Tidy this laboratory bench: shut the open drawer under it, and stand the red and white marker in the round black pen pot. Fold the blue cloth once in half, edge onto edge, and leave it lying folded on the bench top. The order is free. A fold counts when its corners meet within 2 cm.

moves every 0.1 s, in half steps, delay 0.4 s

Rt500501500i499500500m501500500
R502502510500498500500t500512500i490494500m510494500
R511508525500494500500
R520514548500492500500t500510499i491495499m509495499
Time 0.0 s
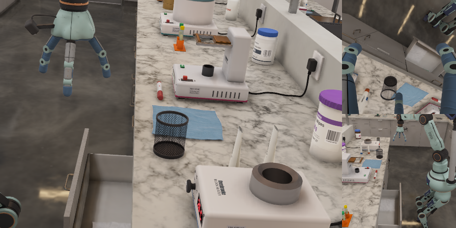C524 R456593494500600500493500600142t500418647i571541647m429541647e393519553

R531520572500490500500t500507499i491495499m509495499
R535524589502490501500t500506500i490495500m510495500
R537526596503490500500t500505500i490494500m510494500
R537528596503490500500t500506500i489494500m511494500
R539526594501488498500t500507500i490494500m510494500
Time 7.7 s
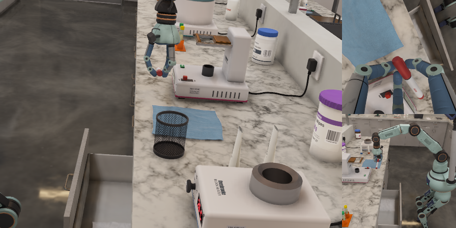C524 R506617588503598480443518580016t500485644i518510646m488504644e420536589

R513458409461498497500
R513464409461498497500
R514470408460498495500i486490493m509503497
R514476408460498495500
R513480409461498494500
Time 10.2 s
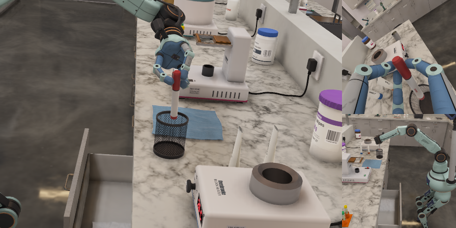C524 R516597510517534407452585522015t500485644i518509647m489503643e425542576

R496534499509500492500
R496526502508500494500
R497514503
hold
hold
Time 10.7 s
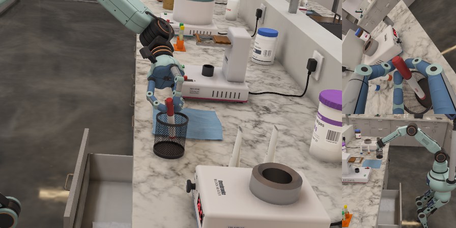C524 R514614511524545414464586535015t500485644i519509647m489504644e424541574

hold
Rt500503499i493495497m504501499
Rt500501500i499500500m501500500
Rt500498500i502501500m498501500
Rt500495500i503501500m496502500
Rt500491501i505503499m491506501
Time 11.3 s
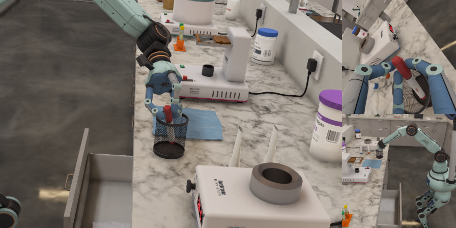C524 R513617511525547415465586537016t500485644i519510647m489504644e424541574

Rt500491501i504503499m491507502
Rt500494501i501502499m493506502
Rt500497501
R499496502i499500500m498502501
R498488506
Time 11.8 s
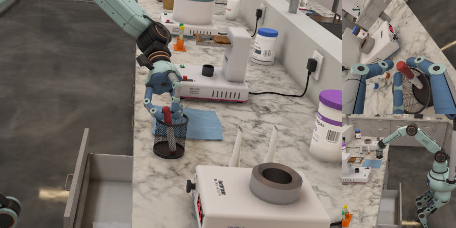C524 R513617511525547415465586537032t500477645i524513647m481509645e424541574

R494478516
R491466529m499501500
R487458544
R483450556500500497500
R480460564507504498500
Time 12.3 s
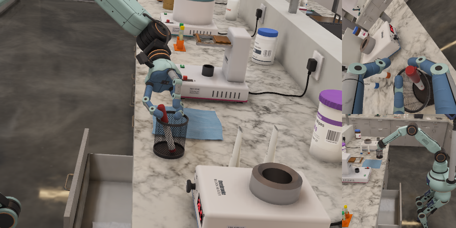C524 R513614513525547415465586537037t500474646i524513646m478512646e422539575

R481484570520508498500
R486510567530512499500
R491526560537514499500
R493536556540516499500
R491540555541518498500
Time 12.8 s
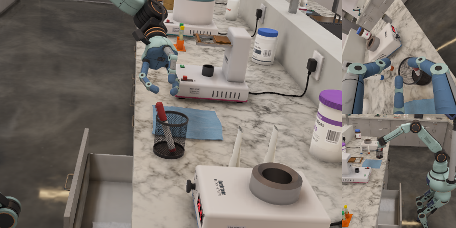C524 R508605528524552418468584544037t500474646i524513646m477513646e416531581

R491540555541520498500
R492538553540522499500
R491540552539522503500
R491540552537520505500
R492536548533518504500
